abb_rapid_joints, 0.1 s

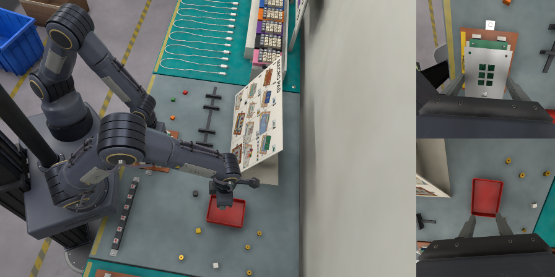R joints -2 33 -24 95 -9 48 8, 474 -343 927, 0 0 -100, -35 -94 0, 46. L joints -58 49 -22 117 3 30 97, 322 -21 876, 0 0 -100, 86 -51 0, 95. Torso joints 538. Base. Camera 269 -674 1912, 21 49 -85, 93 -37 2
T_ROB_R: MoveAbsJ [-1.8,32.6,-23.5,95.2,-8.7,48.2,8.1], vmax, fine, tool0;
T_ROB_R: g_MoveTo 46.0;
T_ROB_L: MoveAbsJ [-57.6,49.1,-22.4,116.7,3.3,29.5,96.9], vmax, fine, tool0;
T_ROB_L: g_MoveTo 94.6;
Set_torso [537.8];
Set_base [0.0,0.0,0.0];

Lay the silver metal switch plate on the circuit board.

T_ROB_R: MoveAbsJ [-1.8,32.6,-23.5,95.3,-8.7,48.1,8.1], vmax, fine, tool0;
T_ROB_L: MoveAbsJ [-57.2,49.6,-22.1,116.7,3.4,29.0,96.8], vmax, fine, tool0;
T_ROB_L: g_MoveTo 84.6;
Set_base [0.0,-0.1,0.0];
